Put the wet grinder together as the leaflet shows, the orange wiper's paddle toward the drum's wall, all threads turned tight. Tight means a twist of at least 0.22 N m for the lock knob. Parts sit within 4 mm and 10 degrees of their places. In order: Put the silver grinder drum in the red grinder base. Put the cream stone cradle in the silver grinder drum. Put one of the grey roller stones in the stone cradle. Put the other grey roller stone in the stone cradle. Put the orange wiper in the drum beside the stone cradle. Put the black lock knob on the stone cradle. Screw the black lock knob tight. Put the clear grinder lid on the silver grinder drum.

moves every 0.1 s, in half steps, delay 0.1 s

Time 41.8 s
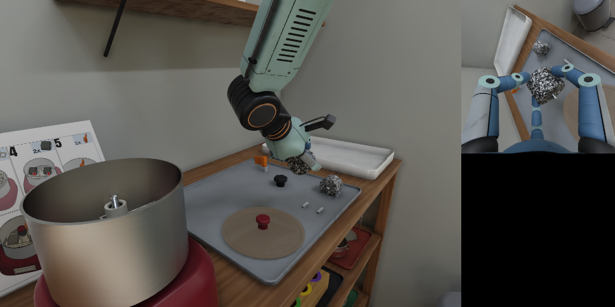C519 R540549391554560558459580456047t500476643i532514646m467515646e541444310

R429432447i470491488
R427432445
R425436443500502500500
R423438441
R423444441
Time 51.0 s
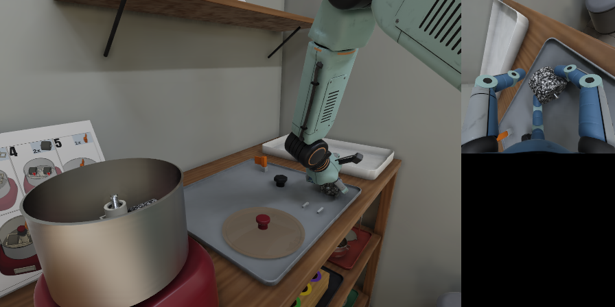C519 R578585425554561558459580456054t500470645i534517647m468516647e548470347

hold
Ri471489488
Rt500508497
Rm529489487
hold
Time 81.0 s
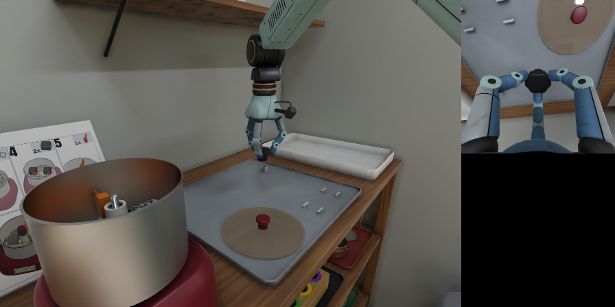C519 R520554410500600500402500481036t500473646i523513646m478513646e546455332

R453460434500464500500
R453460434500464500500
R453462434498464500500
R453462432498462500500
R453464434500462500500
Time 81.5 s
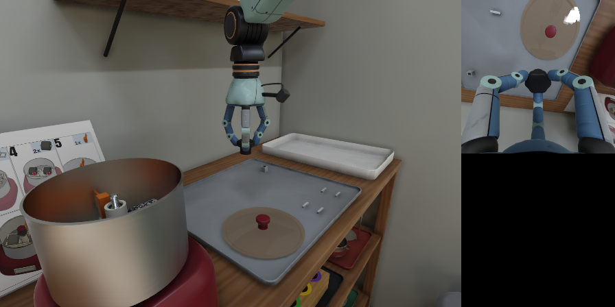C519 R507543392500600500414500449036t500473646i523513646m478513646e545447319

R453466432500464500500
R451466432498464500500
R451468432498464500500
R451468432500464500500
R451470430500464500500
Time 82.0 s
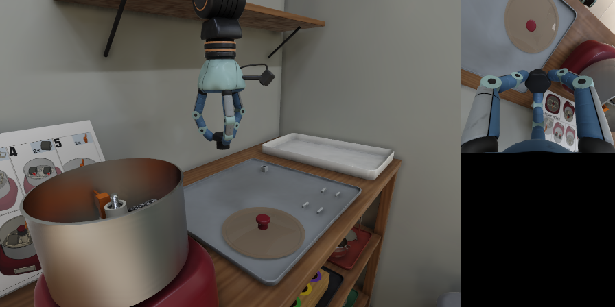C519 R493534374500600500437500422036t500473646i523513646m478513646e545442307

R451472430498464500500
R451474428498462500500
R451476430498464500500
R451480428500464500500
R449482430500464502500
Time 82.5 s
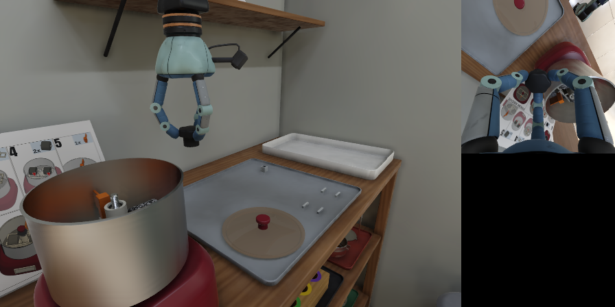C519 R480526355501600500467500406036t500473646i523513646m478513646e544440300

R449484428498462502500
R449492428498464500500
R449500428500464500500
R451514430500464500500
R455528438498464500500
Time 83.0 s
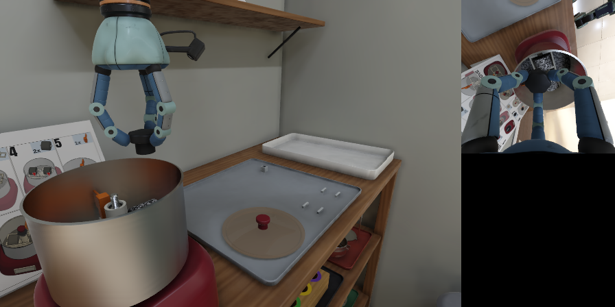C519 R465524336500600501501501400036t500473646i523513646m478513646e540440296

R468540457498470500500
R483542479498478502500
R496526492500488502500
R500508498
hold
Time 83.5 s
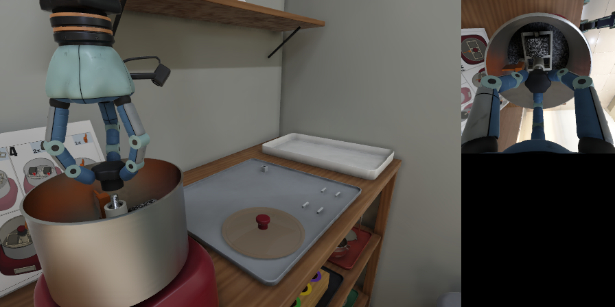C519 R460533328500600500522500402036t500473646i523513646m478513646e536442295

hold
R500506500500500498500
R498512498500500496500
R498514498
R498514498
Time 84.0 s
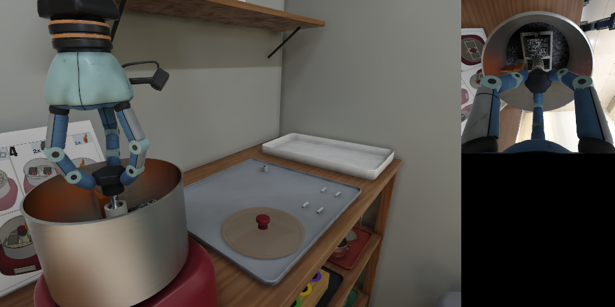C519 R459535327502600500522500402036t500473646i523513646m478513646e535443296

R500514500
R502512500
R500512500t500511496m513492494
R500512500
hold
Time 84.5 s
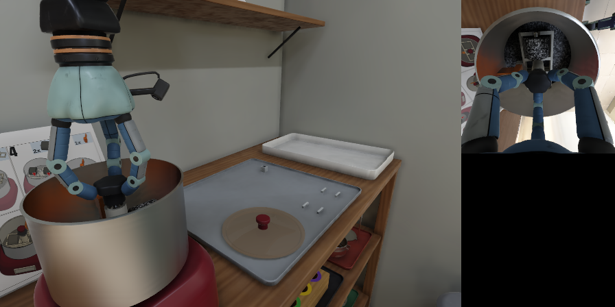C519 R459538327502600500522500402036t500474646i523513646m478512646e534443296

hold
hold
R500504500502544498500
R500504500502586498500
R500504500500602500500
R500502500500606502500
